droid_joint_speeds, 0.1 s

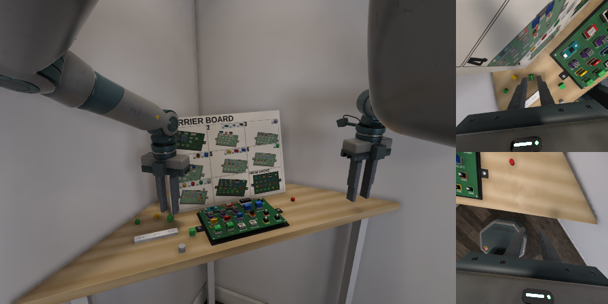R joints 35 53 -61 120 55 -90 59, 444 -286 98, 0 0 -100, 1 -100 0, 40. L joints 72 30 -106 76 -100 62 -167, 649 219 47, -1 0 -100, -60 -80 0, 27. Torso joints 865. Base. Camera -30 287 449, 89 -33 -32, -35 -94 0

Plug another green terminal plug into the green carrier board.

[0.00, 0.00, 0.00, 0.00, 0.00, 0.00, 0.00, 0.69, 0.00, 0.00, 0.00, 0.00, 0.00, 0.00, 0.00, 0.79, 0.000, 0.000, 0.000, 0.00]
